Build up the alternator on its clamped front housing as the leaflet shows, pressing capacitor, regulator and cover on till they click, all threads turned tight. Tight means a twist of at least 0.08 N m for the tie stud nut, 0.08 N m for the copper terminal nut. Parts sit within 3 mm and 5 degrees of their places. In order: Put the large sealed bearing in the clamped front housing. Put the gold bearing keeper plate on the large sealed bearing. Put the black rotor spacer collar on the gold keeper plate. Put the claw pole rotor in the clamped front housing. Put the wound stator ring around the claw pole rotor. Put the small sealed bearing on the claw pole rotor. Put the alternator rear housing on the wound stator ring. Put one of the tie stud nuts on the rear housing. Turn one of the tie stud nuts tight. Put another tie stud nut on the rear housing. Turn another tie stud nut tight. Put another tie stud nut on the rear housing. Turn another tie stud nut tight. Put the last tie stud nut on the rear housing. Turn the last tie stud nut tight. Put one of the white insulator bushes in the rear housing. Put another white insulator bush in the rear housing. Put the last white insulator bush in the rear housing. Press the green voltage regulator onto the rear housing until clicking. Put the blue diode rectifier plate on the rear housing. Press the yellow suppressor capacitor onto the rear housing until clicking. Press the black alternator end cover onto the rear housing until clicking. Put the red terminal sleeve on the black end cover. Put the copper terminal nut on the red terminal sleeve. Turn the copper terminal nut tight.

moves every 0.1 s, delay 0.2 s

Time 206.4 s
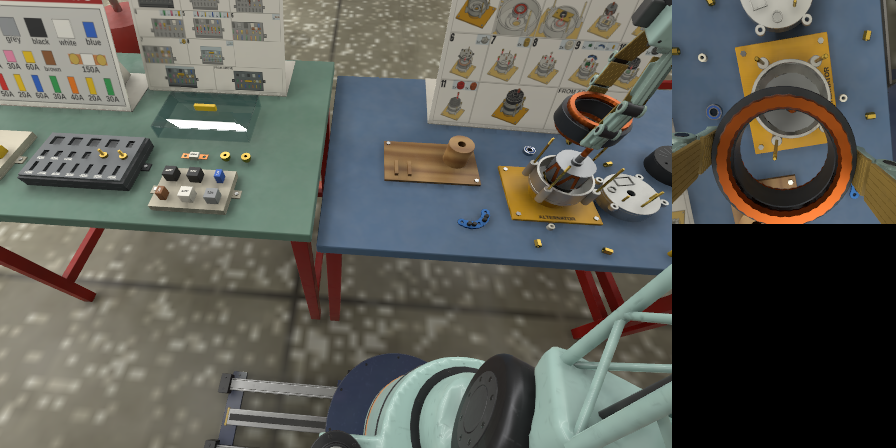C558 R635603377497600500465499406131e587447297

R508521495
R503528498499500499500
R500529500
R500526500
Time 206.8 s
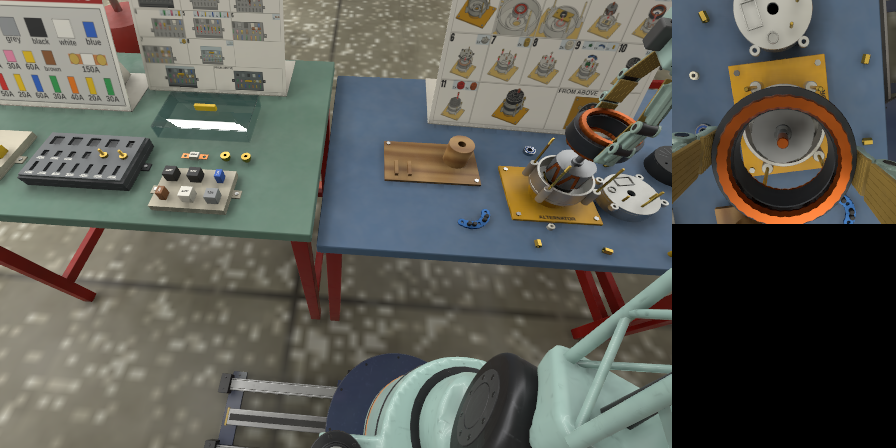C558 R640612374499600500467499406131e592449301

R499517500
R500509500
R500501499
R500498499
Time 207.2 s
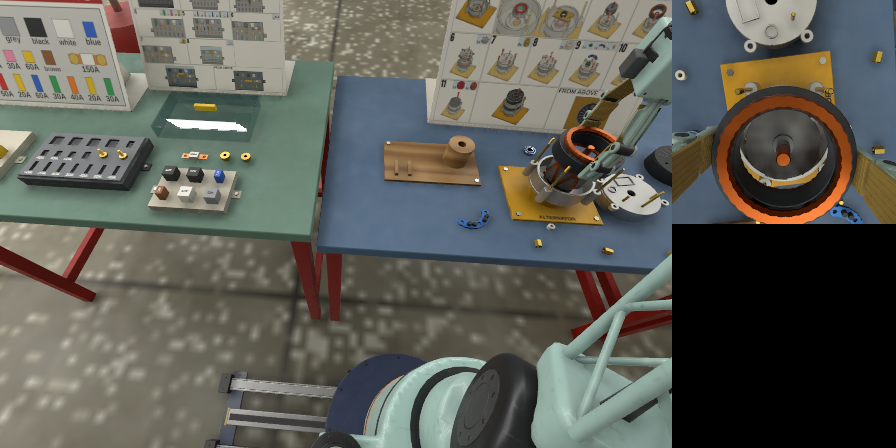C558 R640622374499600499467499406131e595452306

hold
hold
hold
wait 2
R500497500
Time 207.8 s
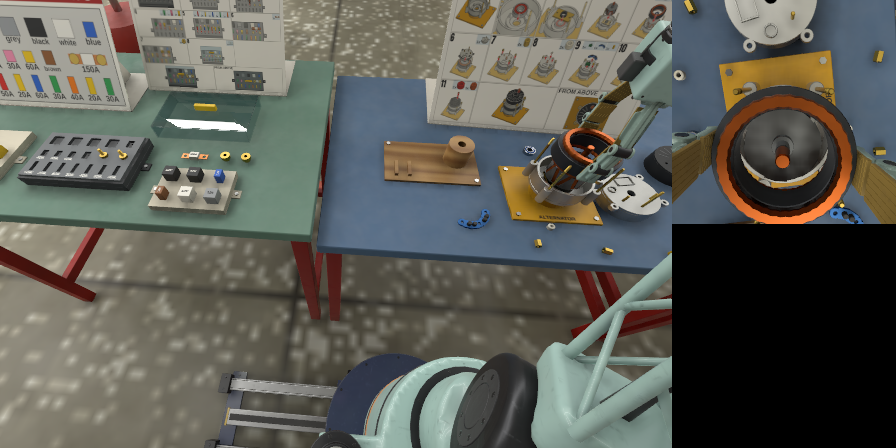C558 R640622374499600499467499406131e595452306

R500498500
R500500500
R500501500
R500502500
R500503500
R500503500
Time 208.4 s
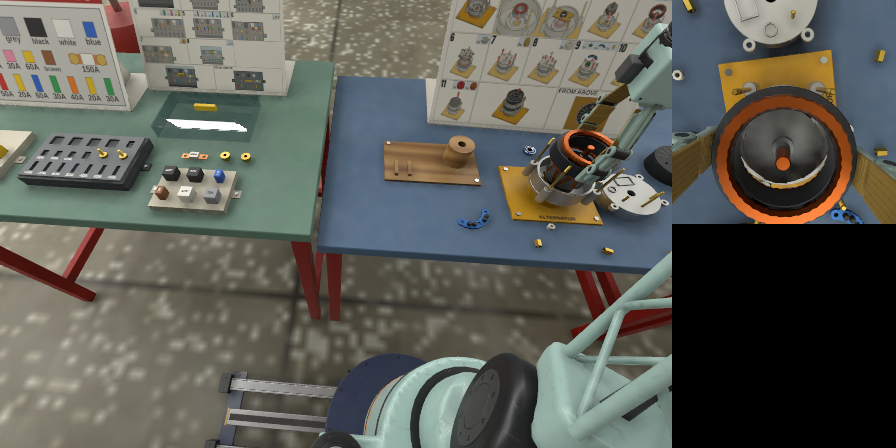C558 R640624374499600499467499406131e596453307

R500503500
R500502500
R500502500
R500502499
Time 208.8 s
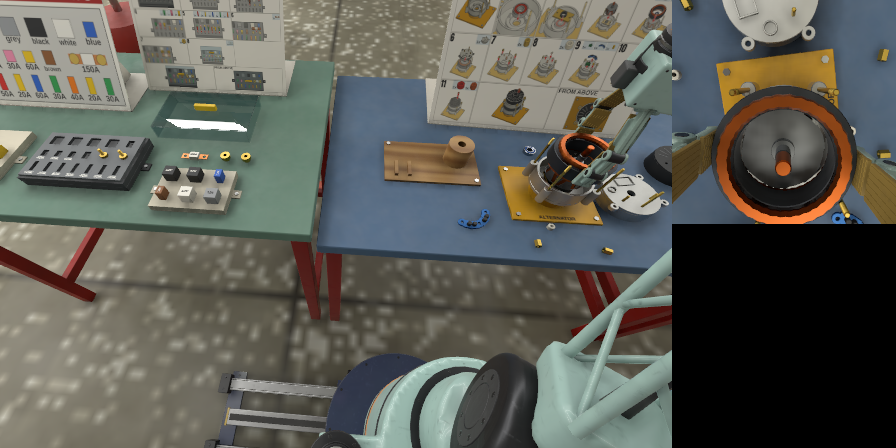C558 R640626374499600499467499406131e597454308

R500502500
R500503500
R499503500
R499503499501500501500
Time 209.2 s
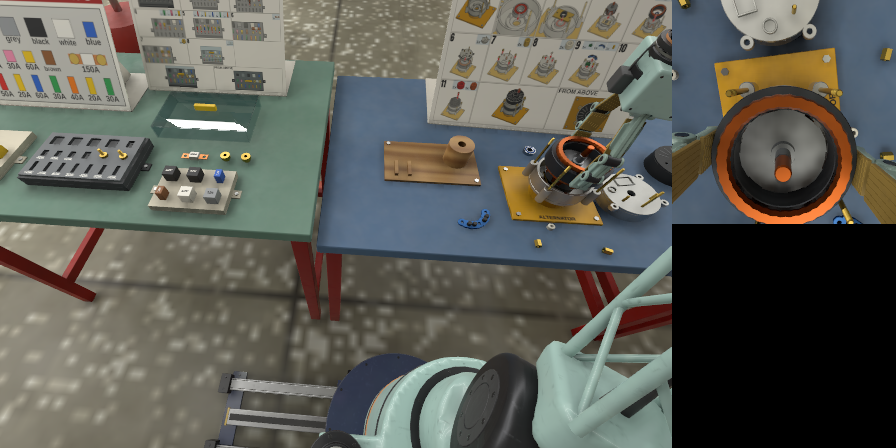C558 R640629374499600499467499406131e598455310

R500501499501500502500
R500501499501500503500
R500502500501500503500
R500502500
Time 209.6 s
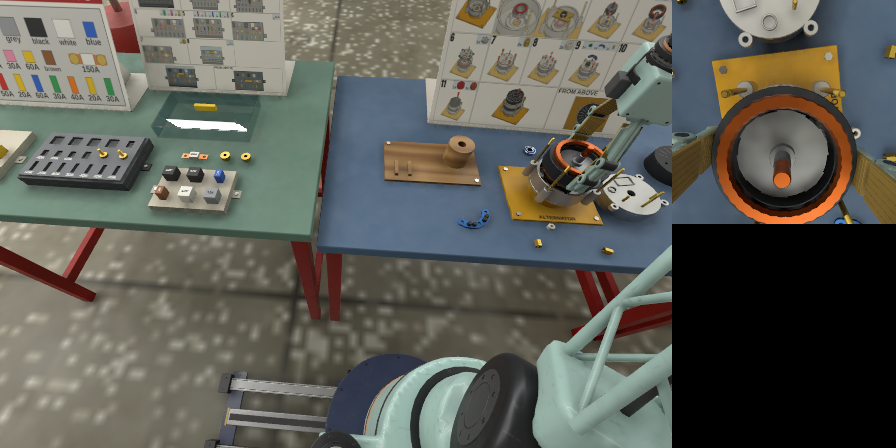C558 R640631374496600501467499406131e600456310

R500501500
R500500500500500500500
R501501500
R501500499
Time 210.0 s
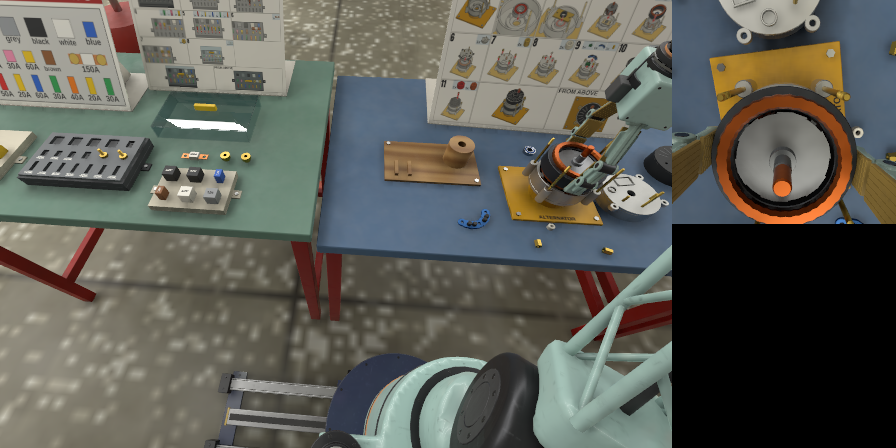C558 R640633374495600501467499406131e601457311

R501500499
R500500499500500499500
R500500500499500497500
R499501500499500497500
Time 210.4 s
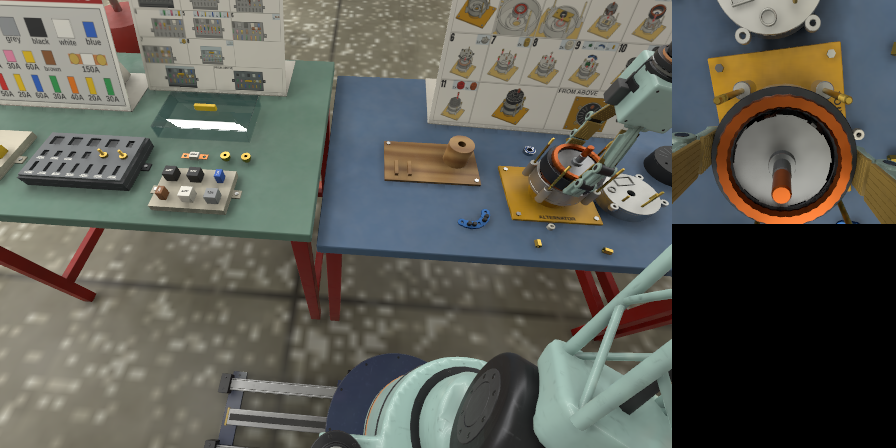C558 R640634374495600501467500406131e602458312

R498501500499500498500
R499502500
R500501500500500500500
R500497500
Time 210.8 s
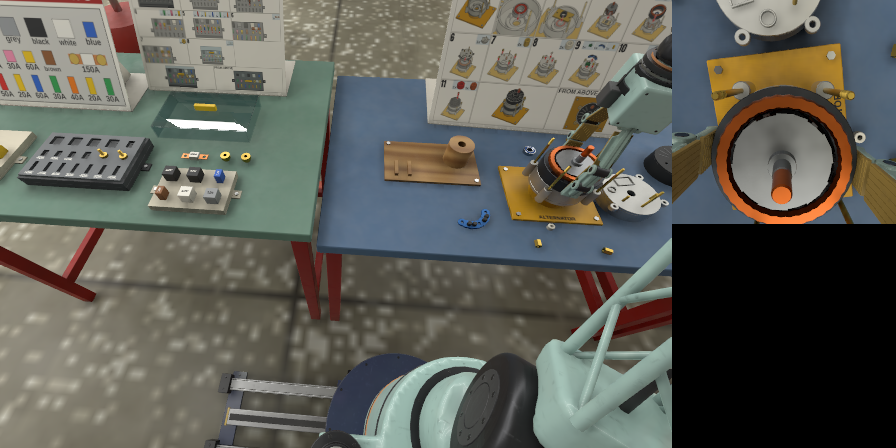C558 R640635374499600500467499406131e601458314

hold
hold
hold
hold
hold
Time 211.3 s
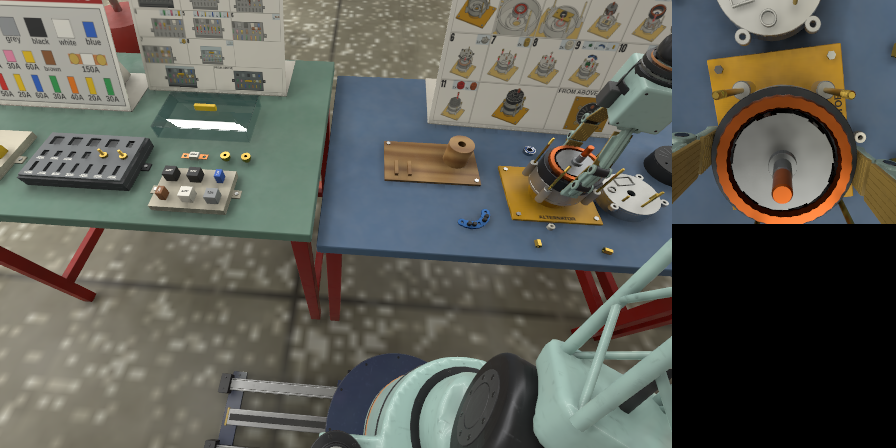C558 R640635374498600500467499406131e601458313

R500500500500500500513
hold
hold
hold
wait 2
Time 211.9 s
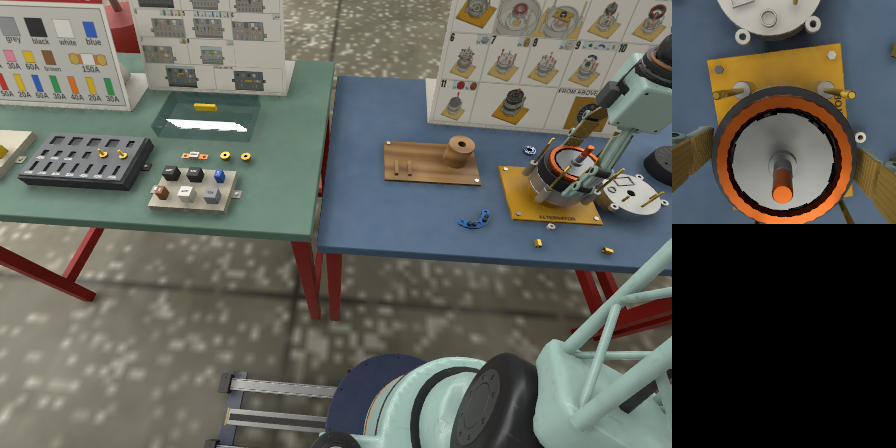C558 R640635374498600500467499406144e601458313

R500494500
R500487500
R501475500
R501465501500500501460
R503458507500500501460
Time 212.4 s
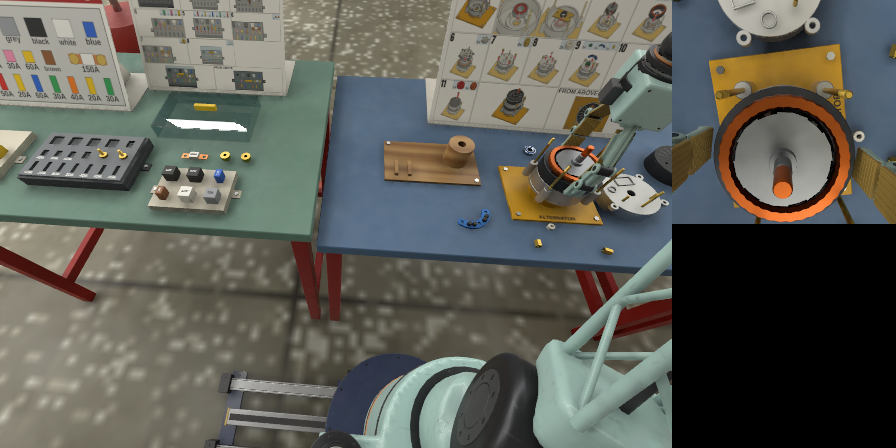C558 R640632374499600500467500406144e599455310

R506458517500500500460
R510464529499500500460
R513470539499501500460
R515481550499502501460
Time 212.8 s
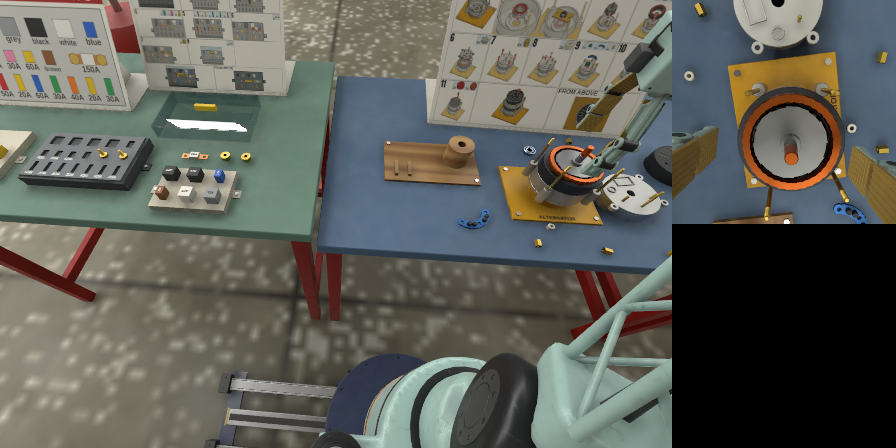C558 R641615379499600501467500406121e594452305

R515492556500502500460
R512506556500501500460
R508516549501501499500
R502525539502502499500
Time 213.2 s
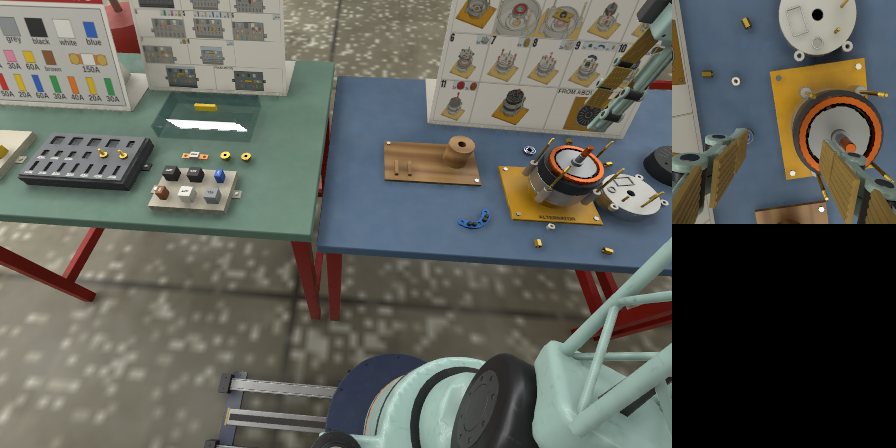C558 R647608399498600499465498406064e599459318

R495533528502502499500
R489543516502502499500
R485551507502502499500
R484551500
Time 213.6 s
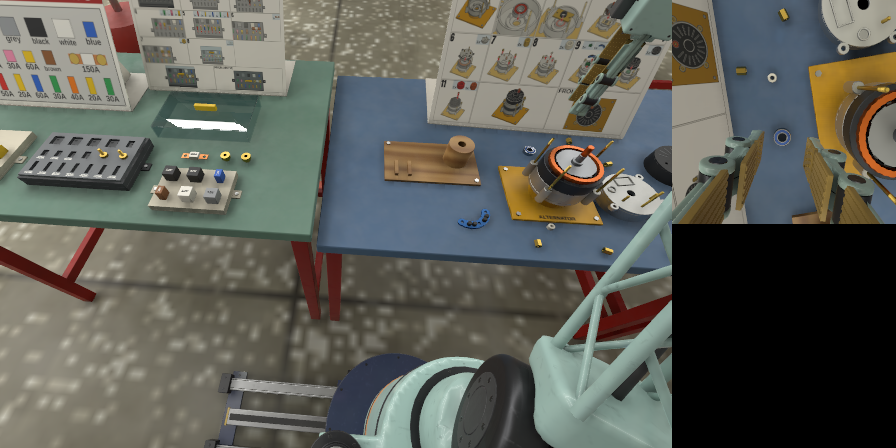C558 R647621414498600498462497407045e602469331

R486547496
R491539495502501500500
R494530497
R497520499
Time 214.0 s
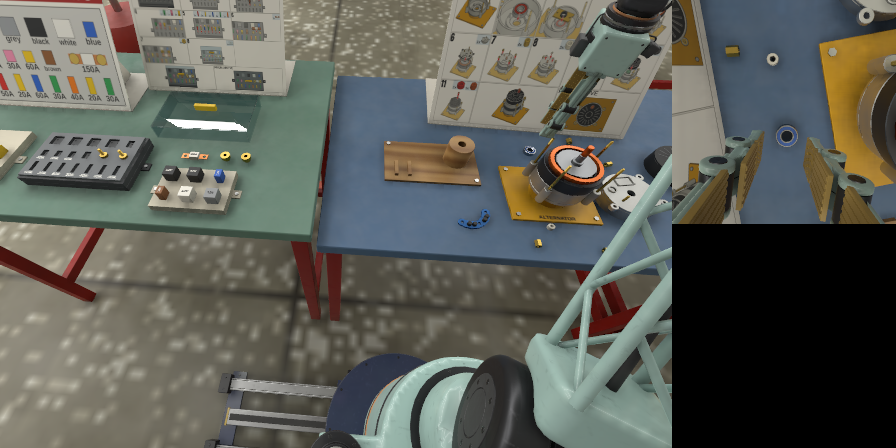C558 R641639413499600499461498408045e603474338

R499512500
R500506499
hold
hold
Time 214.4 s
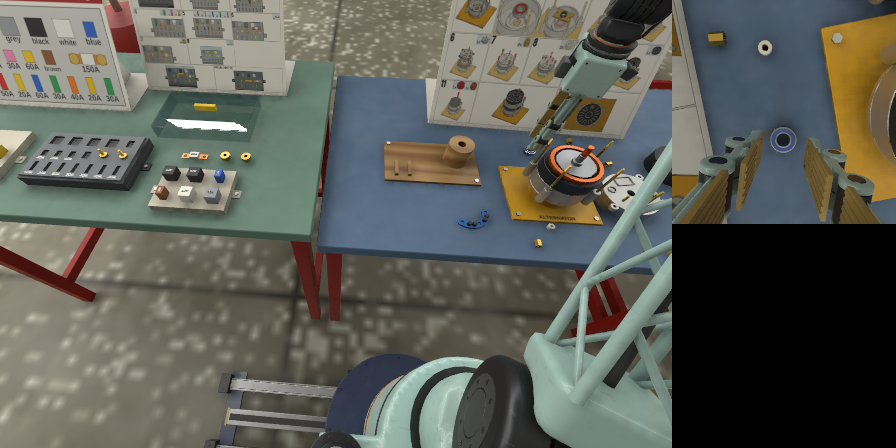C558 R640646413499600500460499408045e604477340

hold
R500504500
R500509501
R501514501500500499500
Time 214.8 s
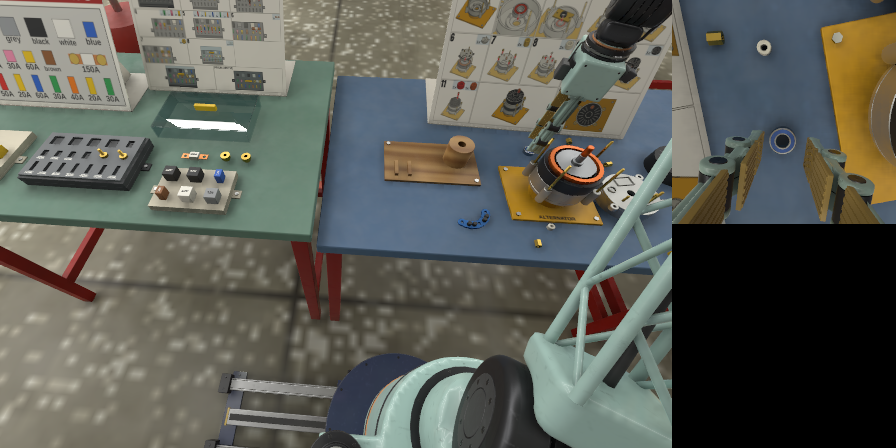C558 R640647413499600500460500408045e604477341

R501515501
R500512500
R500508500500500500475
R500504500
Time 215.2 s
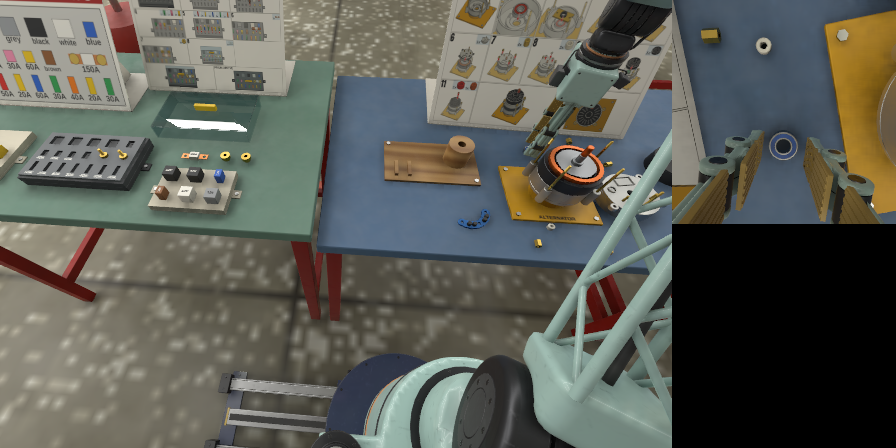C558 R641652413499600500461500408045e605480344

hold
R500500500
hold
hold
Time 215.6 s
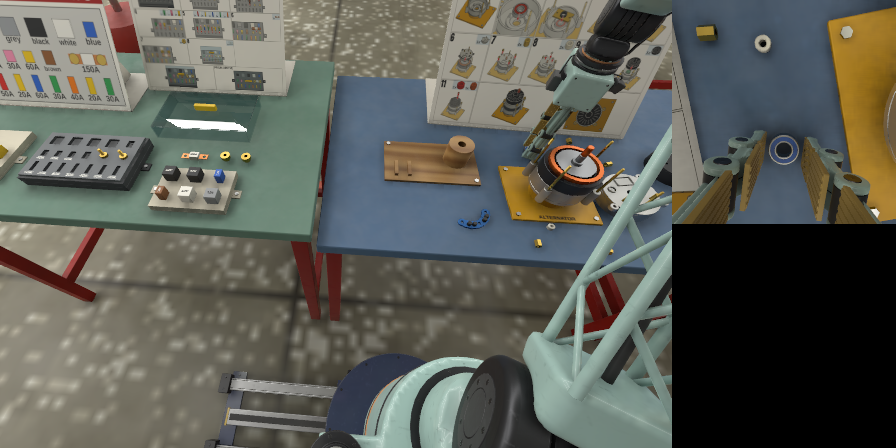C558 R641654413499600500461499408031e606480344

hold
hold
R500494500
R500487500
R500475499
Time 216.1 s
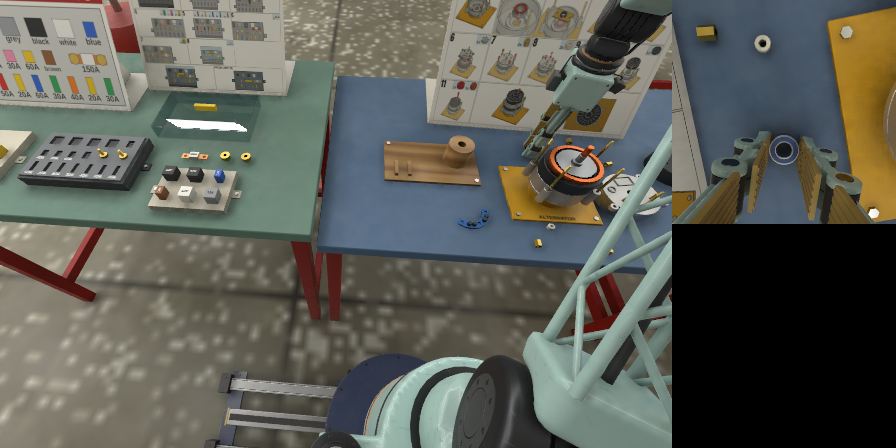C558 R641653413499600500461500408030e605480344

R500464499
R500451496
R500444493
R500441487499499500500
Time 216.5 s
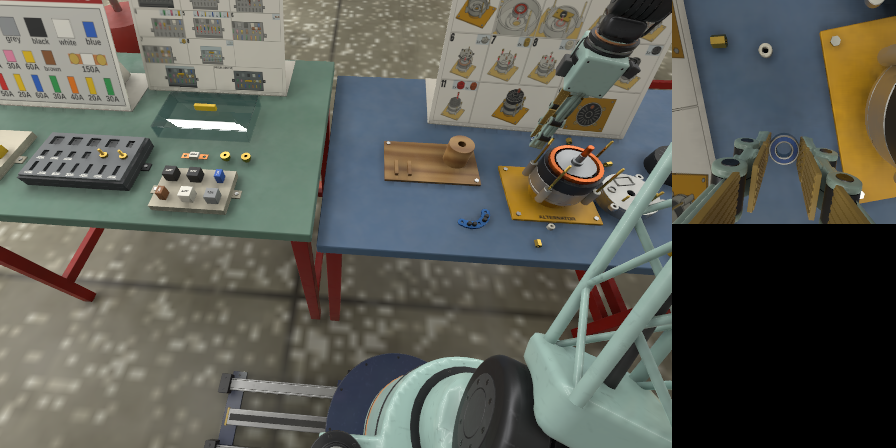C558 R641639412500600501461501408030e602472336

R500442481
R500447473499498501500
R499454465
R499467458498498501500
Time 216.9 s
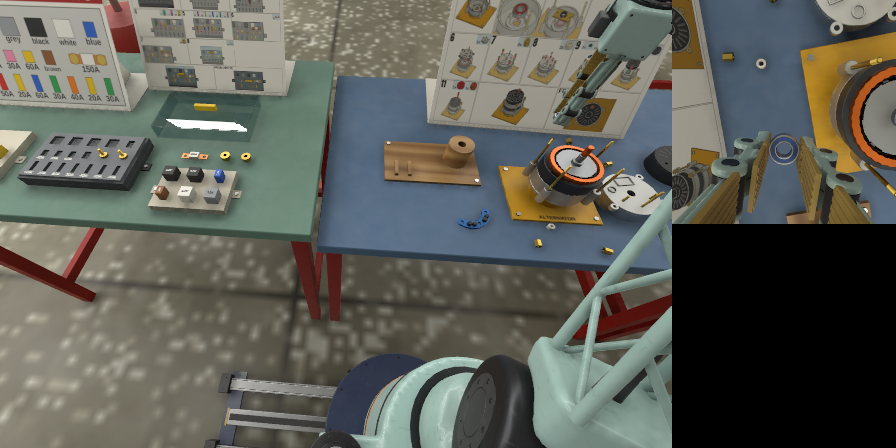C558 R641615405500600502462502407030e595460320

R499478453498497501500
R499492452498497501500
R499501453498498501500
R499508462497498501500
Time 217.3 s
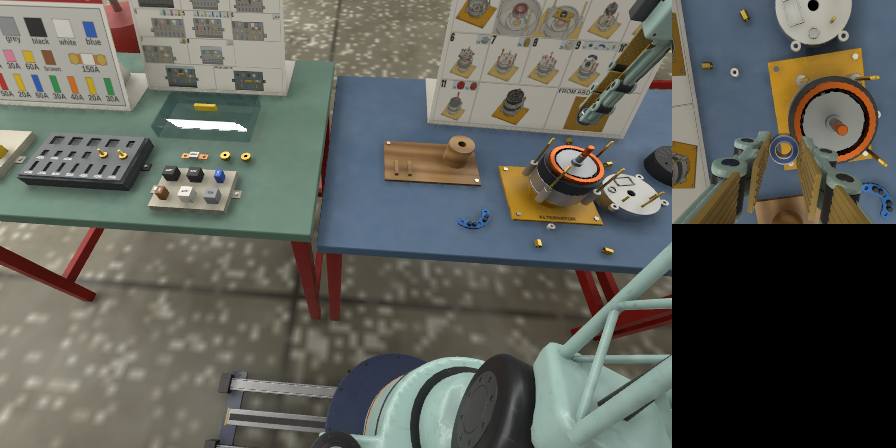C558 R640605387500600502466502406030e591450304

R499511471
R500512484498499500500
R500510493
R500505499
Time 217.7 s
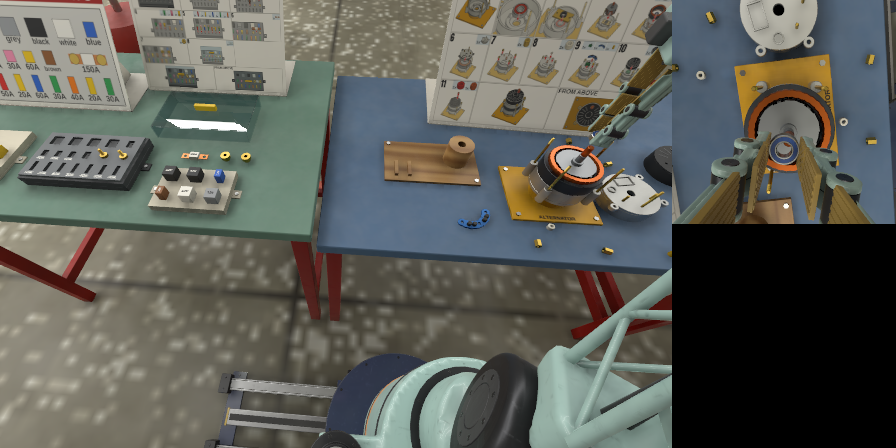C558 R640609374499600501467501405030e591448298

hold
hold
hold
hold
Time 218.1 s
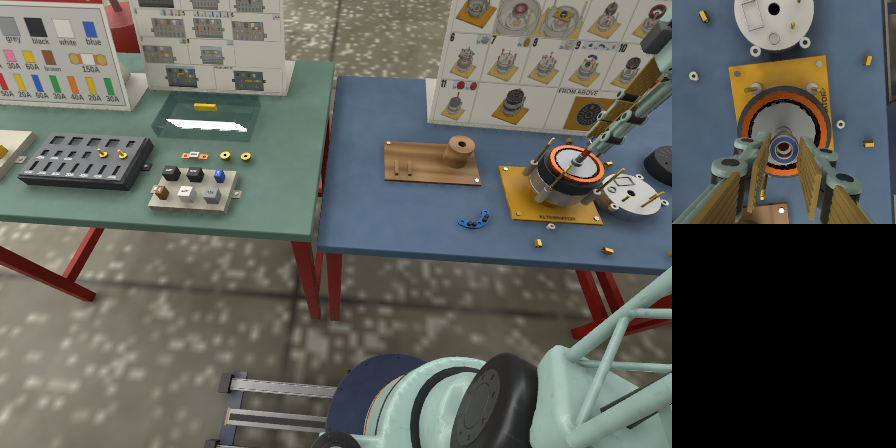C558 R640610374499600500468500405030e591449299

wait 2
R500501499
R500502500
R500503500
R500505500
R500506500
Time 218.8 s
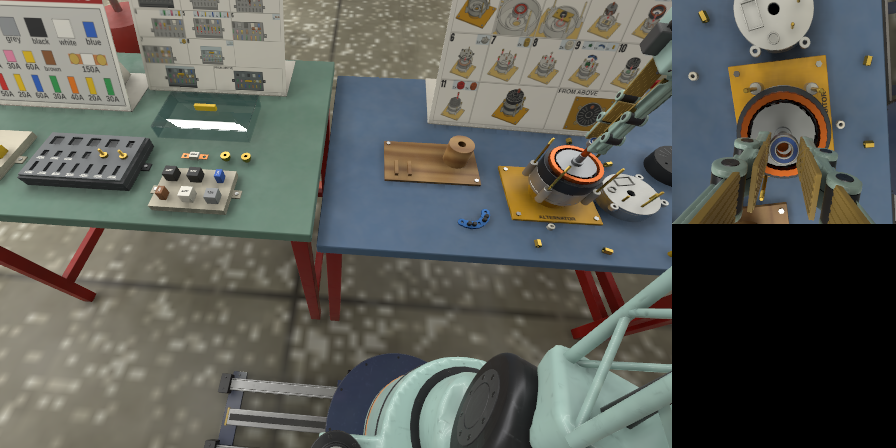C558 R640611374499600500468500405030e591449299

R500506500
R500505500
R500505500
R500505500
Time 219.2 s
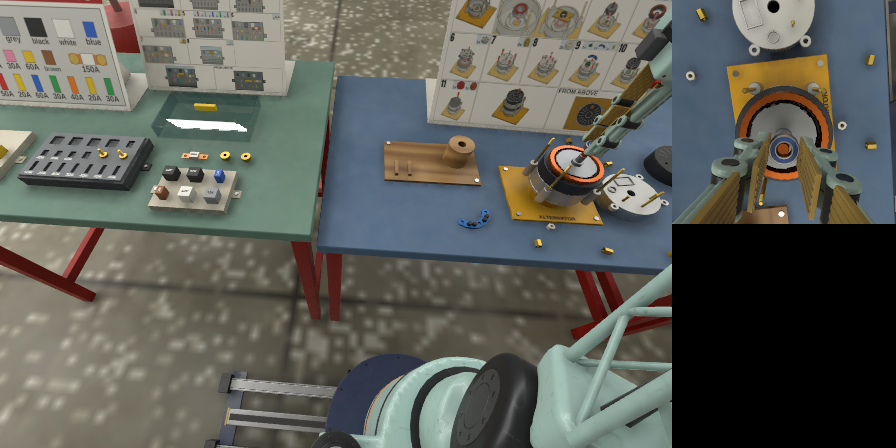C558 R640613374499600500468500405030e592449301

R500505500
R500505500
R500505500
R500505500
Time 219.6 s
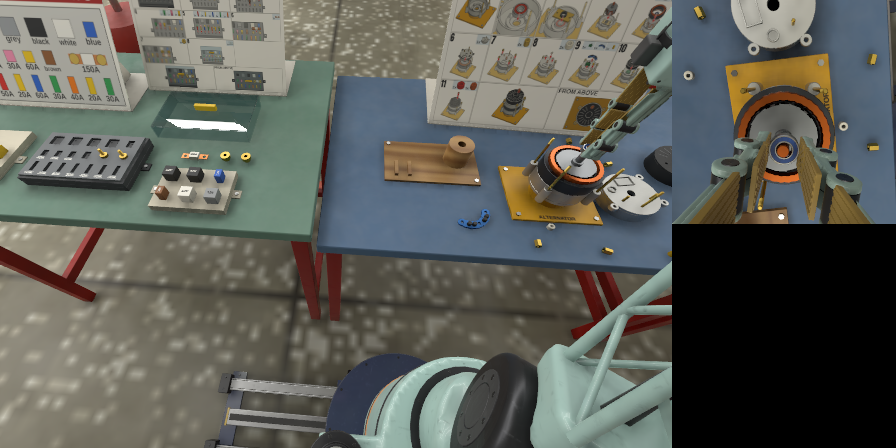C558 R640615374499600500468500405030e593450302

R500506500
R500506499
R500505499
R500505500
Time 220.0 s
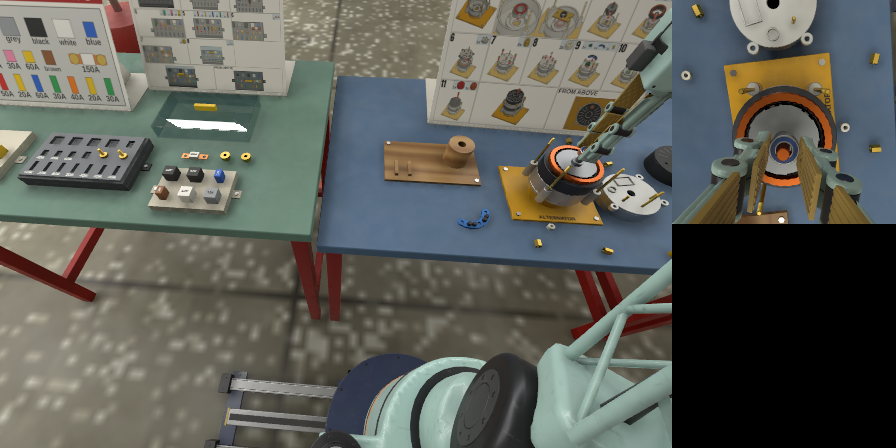C558 R640618374499600500468500405030e594451303

R500507500
R500507499499500500500
R500505499
R500505499
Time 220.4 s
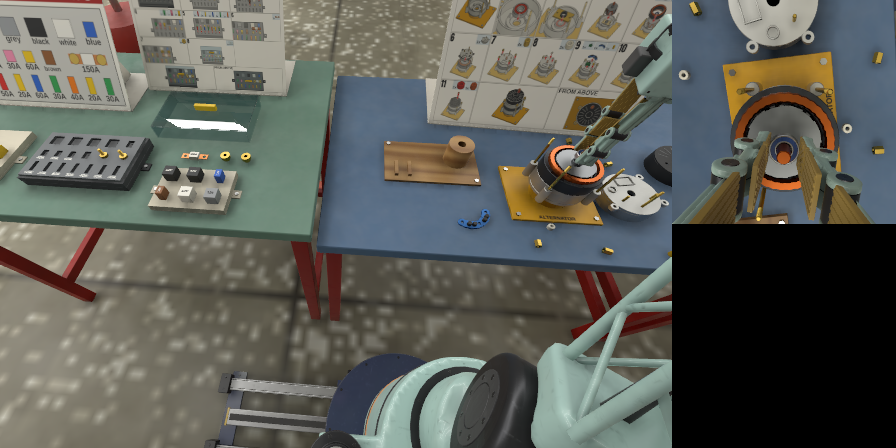C558 R640620374499600500468500405030e595452305

R500506499
R500504499
hold
R500500500
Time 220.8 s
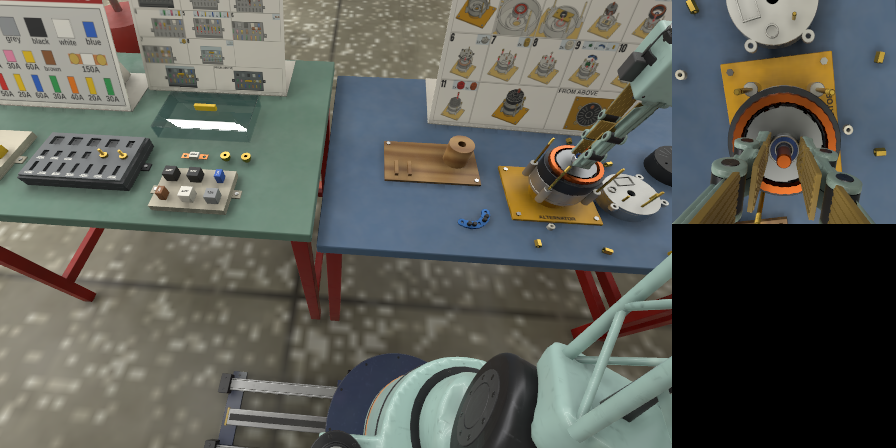C558 R640622374499600500468500405030e595452306

hold
hold
hold
hold
hold
